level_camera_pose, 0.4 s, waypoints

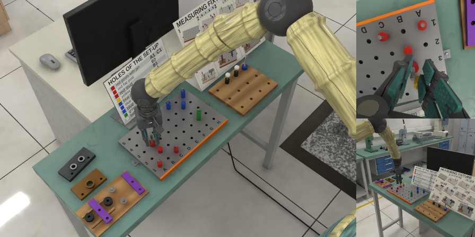R -121 1121 788, 0 100 1, -97 0 -23, 20. Camera 1212, -2 79 61, 100 3 0
R470780447500600501403500477020

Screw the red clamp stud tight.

R471780447500600500417500444000
